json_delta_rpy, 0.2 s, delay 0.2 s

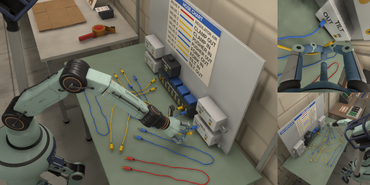R 715 -22 76, 70 15 -70, 51 -80 33, 1, tips 0 -10 133, 5 3 130, -9 6 133. Base. Camera 485 -798 1105, 1 72 -70, 100 -2 0

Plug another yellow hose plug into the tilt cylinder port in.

{"arm": {"position": {"x": 17.8, "y": -4.5, "z": -13.6}, "rotation": {"roll": -0.5, "pitch": -0.7, "yaw": 1.1}, "grip": 0.00, "thumb": {"thumb_x": 0.0, "thumb_y": -1.0, "thumb_z": 0.0}}}
